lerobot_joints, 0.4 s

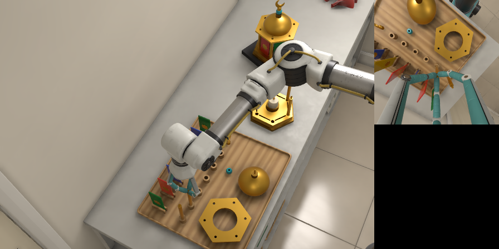R joints 84 16 -98 86 84 -80 -19, 606 18 988, 0 0 -100, 0 100 0, 1, tips 0 -5 199, 8 4 199, -6 4 199. Torso joints 503. Base. Camera 268 535 2274, 28 -48 -83, -91 -40 -8
{"j1.pos": 83.6, "j2.pos": 16.2, "j3.pos": -97.9, "j4.pos": 86.3, "j5.pos": 84.2, "j6.pos": -80.0, "j7.pos": -18.8, "grip.pos": 1, "thumb_x.pos": 0.0, "thumb_y.pos": -5.5, "thumb_z.pos": 198.8, "index_x.pos": 8.2, "index_y.pos": 4.2, "index_z.pos": 199.0, "middle_x.pos": -5.5, "middle_y.pos": 3.5, "middle_z.pos": 199.2, "t1.pos": 503.0, "forward.pos": 0.0, "left.pos": 0.0, "turn_left.pos": 0.0}

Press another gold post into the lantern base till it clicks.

{"j1.pos": 86.0, "j2.pos": 17.9, "j3.pos": -96.0, "j4.pos": 89.0, "j5.pos": 86.1, "j6.pos": -82.7, "j7.pos": -18.2, "grip.pos": 0, "thumb_x.pos": 0.0, "thumb_y.pos": 0.7, "thumb_z.pos": 196.4, "index_x.pos": -2.3, "index_y.pos": -1.3, "index_z.pos": 194.6, "middle_x.pos": 4.5, "middle_y.pos": -2.5, "middle_z.pos": 195.2, "t1.pos": 503.0, "forward.pos": 0.0, "left.pos": -0.2, "turn_left.pos": 0.0}
